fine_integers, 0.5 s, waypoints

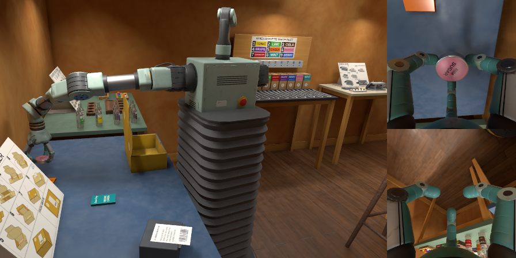R 504 -130 136, 14 0 -99, -13 99 -2, 44, tips 0 -30 133, 26 15 132, -26 15 133. L 270 759 60, 0 0 -100, -22 98 0, 52, tips 0 35 141, 29 -16 140, -29 -17 141. Base. Camera -1035 643 660, 84 -41 -35, -42 -91 5
50393,-13017,13582,-1920,29951,-151,4383,0,-2968,13268,2591,1512,13242,-2606,1498,13255,27001,75929,5972,3472,-31212,21,5197,0,3459,14069,2928,-1645,14023,-2947,-1652,14063,0,0,0

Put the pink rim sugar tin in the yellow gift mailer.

50337,-13053,13608,-1917,29948,-136,4350,0,-2961,13269,2636,1480,13254,-2603,1537,13303,27340,75409,25990,3471,-31216,25,3723,0,2336,13680,1534,-835,13467,-1549,-897,13566,-2,1,-2
